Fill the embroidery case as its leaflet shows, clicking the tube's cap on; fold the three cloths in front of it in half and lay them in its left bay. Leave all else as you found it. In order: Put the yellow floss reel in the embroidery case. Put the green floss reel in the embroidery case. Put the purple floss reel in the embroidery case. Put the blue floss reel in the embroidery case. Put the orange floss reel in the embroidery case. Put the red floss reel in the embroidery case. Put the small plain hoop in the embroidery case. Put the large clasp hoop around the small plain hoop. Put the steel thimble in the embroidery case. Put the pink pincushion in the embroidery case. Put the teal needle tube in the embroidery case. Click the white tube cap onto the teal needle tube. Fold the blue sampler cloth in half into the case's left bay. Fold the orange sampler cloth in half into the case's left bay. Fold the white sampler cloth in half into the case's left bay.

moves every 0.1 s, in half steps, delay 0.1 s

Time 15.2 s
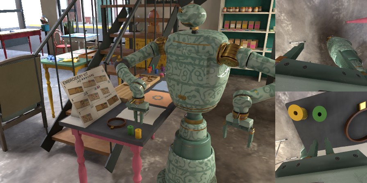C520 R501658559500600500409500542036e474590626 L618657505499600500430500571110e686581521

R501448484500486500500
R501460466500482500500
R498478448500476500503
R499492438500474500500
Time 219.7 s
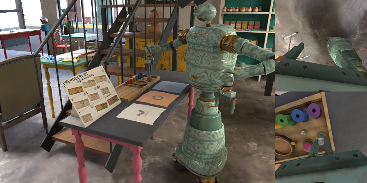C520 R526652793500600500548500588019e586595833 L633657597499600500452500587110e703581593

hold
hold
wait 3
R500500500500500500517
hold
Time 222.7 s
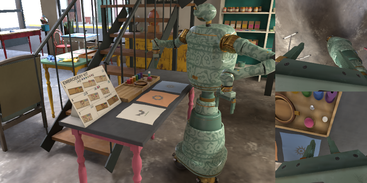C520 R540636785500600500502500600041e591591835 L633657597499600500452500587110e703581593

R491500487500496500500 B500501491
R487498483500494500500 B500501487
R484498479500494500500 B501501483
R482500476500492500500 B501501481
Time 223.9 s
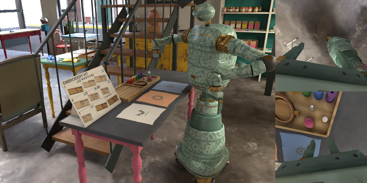C520 R540636785500600500502500600041e587581840 L615657598500600500465500594110e684580584

R491498485500496500500 B500501490
R495498492 B501500493
hold
hold
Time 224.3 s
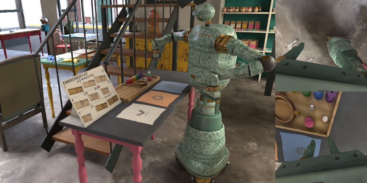C520 R540636785500600500502500600041e586575841 L613658598500600500468500595110e680580582

hold
hold
R500500500
hold
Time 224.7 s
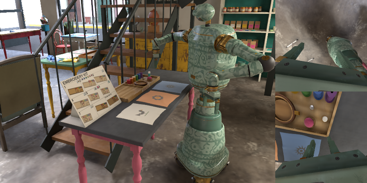C520 R540636785500600500503500600041e586575841 L612658599500600500468499595110e680581582

hold
hold
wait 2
R502502498498498500500
R504506494496498498500e504510500
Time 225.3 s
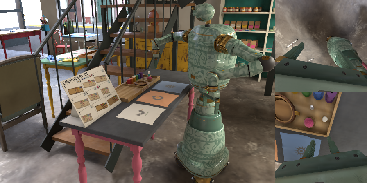C520 R540636785500600500503500600041e586575841 L612657599500600500468500595110e680581582

R507510491494496498500e504516498
R507514487494494498500e504522498
R510516481492490497500e504530496
R510518475488488497500e505536492
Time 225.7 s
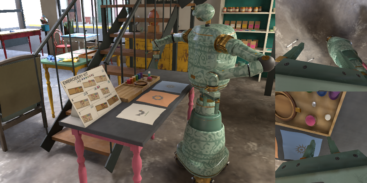C520 R542639783502600496499504600041e587578841 L612657599500600500468500595110e680580582

R511522465486486495500e501542490
R512524455484482495500e497544488
R513522443482478497500e491550481
R511520433480474498500
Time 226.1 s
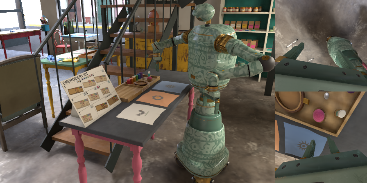C520 R544643776506599488489513599041e587587839 L612657599500600500468500595110e680580582

R512518421480470498500
R513516411478464498500e469552463
R514510403478460500500e459548457
R514504397480456504500e452544452
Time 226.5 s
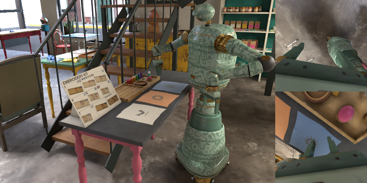C520 R547647757512596474465529589041e582598832 L612657599500600500468500595110e680580582

R519498393481450507500e444536445
R521492393483446509500e437526441
R522488397485444511500e433516436
R526488406489444511500e431506434
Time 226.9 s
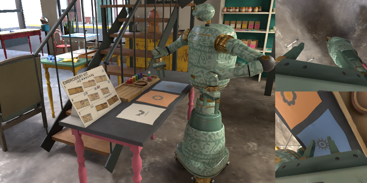C520 R551646735518593468433535566041e570606821 L612658599500600500468500595110e680580582

R527486418493442513500e429494434
R524486428497442516500e429482434
R523488440499442518500e433472434
R520490453502444520500e439462439
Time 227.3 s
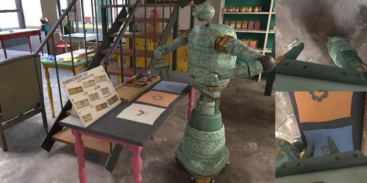C520 R556644718521594473409528531041e555605806 L612657599500600500468500595110e680581582

R515494467506450521500e444456441
R508496477511454519500e450452446
R503498486511458519500e458452450
R498500494513462517500e465452457
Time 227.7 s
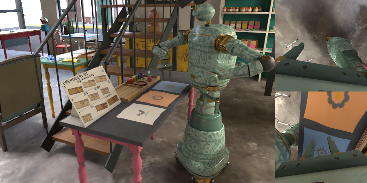C520 R559643712514598485401513496041e543596794 L612657599500600500468500595110e680580582

R496500500513468515500e471454464
R492498503511472515500e476456468
R492500505509478513500e484466477
R492500505509484509500e487472481
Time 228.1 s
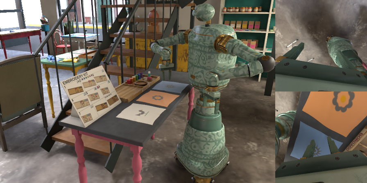C520 R557643712504600496403503474041e537586785 L612658599500600500468500595110e680581582

R494498504507490507500e491478485
R498498504504494504500
R500498502
hold
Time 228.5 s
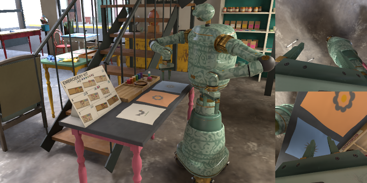C520 R556643713500600500405500468041e535582782 L612658599500600500468500595110e680580582

R500500500
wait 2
L500500502
L500500504502500500500
L497502508504502500500e504510502
L495504514506502502500e504520506
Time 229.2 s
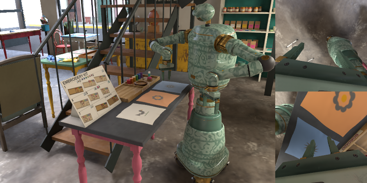C520 R556643713500600500405500468041e535582782 L612658599500600501468499595110e679580582

L492506519506502502500e502524506
L492508525508504503500e499526508
L487508531510506503500e497530508
L483510539514506505500e493536509
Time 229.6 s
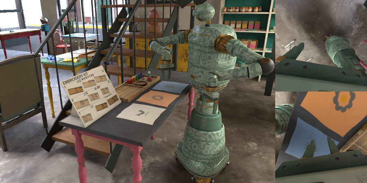C520 R556643713500600500405500468041e535582782 L611659603498600505470494595110e680585584

L476510546514508505500e489538507
L470508554515512507500e483544511
L463504559517516507500
L458502569517520509500
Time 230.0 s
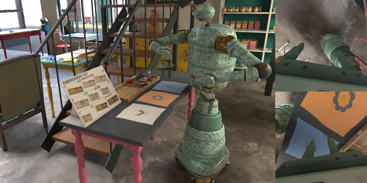C520 R556643713500600500405500468041e535582782 L606661612495599515477484596110e677593585

L454498577517524509500e459550509
L449494582517526511500e449546508
L447488586517530511500e439542507
L447482588515534513500e431538507
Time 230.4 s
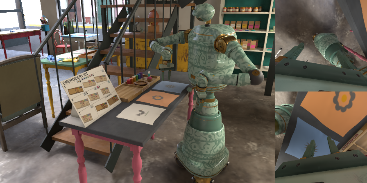C520 R556643713500600500405500468041e535582782 L596661627492596528494471596110e668603587

L449478588513538513500e421530506
L453474589511542513500e415522507
L457470585507546515500e409512507
L464468579501546514500e405502506
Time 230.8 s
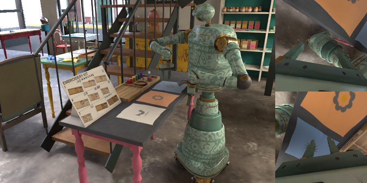C520 R556643713500600500405500468041e535582782 L585657646493592538523464590110e652610589

L468468572497546514500e403492506
L473470562495548512500e403482506
L480472551491546511500e407472507
L485476539487544511500e411462507
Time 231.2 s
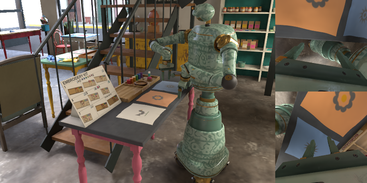C520 R556643713500600500405500468041e535582782 L578651661498592538556469577110e632609590

L490480529483542511500e417456507
L490482519481540509500e425452510
L491484509479538508500e433448511
L492488499479534506500e441446509
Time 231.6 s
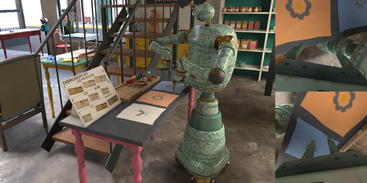C520 R556643713500600500405500468041e535582782 L576646667502596527579482559110e614600592

L494490494479528506500e449448508
L493492489480524504500e457450509
L493492487482520505500e465454509
L495492486484516503500e473460508
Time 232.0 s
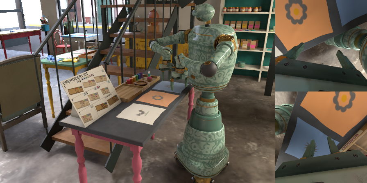C520 R556643713500600500405500468041e535582782 L574645666501599512591494542110e603589594

L497494488486512503500e479470506
L497496490490510501500e484476505
L498498494494506502500
L498498496
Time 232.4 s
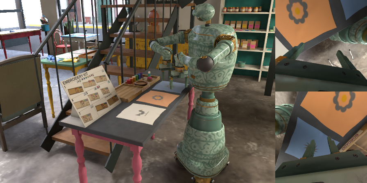C520 R556643713500600500405500468041e535582782 L573644664500600501594499533110e598582595

hold
L500498500
hold
hold
hold
